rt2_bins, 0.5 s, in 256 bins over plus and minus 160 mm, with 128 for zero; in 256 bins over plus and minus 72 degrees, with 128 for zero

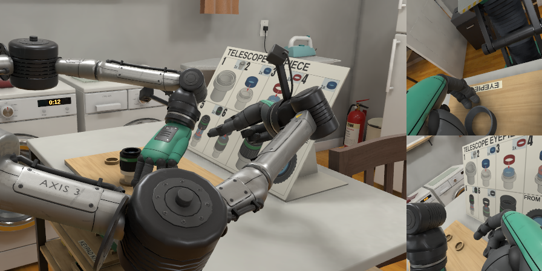R 588 -96 163, -45 78 -44, 87 50 0, 44, tips 15 6 124, 15 87 126, 6 44 75, -10 41 66, -21 39 60. L 476 -37 32, -1 0 -100, 92 40 0, 59, tips 15 -10 125, 24 -84 126, 7 -83 125, -10 -40 66, -22 -39 60. Camera 44 -739 398, 59 76 -29, 80 -60 3

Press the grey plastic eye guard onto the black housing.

0 128 128 128 128 128 128 137 128 128 128 128 128 128 128 128 128 128 128 128 128 128 128 128 128 128 128 128 128 131 128 123 128 128 134 128 128 134 128 128 128 128 128 128 128
